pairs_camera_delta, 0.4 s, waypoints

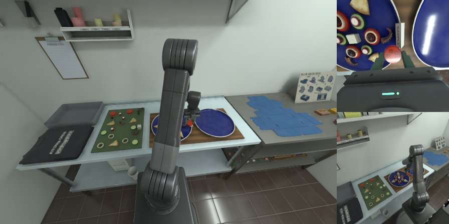R 160 77 842, -1 74 67, 99 -8 9, 49. Base. Head -7 42. Camera 718, 0 -74 -67

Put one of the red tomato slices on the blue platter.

position x=+149 y=-4 z=+15 rotation rx=+0.0 ry=+0.3 rz=-0.4 grip=-1 | base forward=+0 left=+0 turn_left=+0.0 | head pan=+0.1 tilt=+0.0
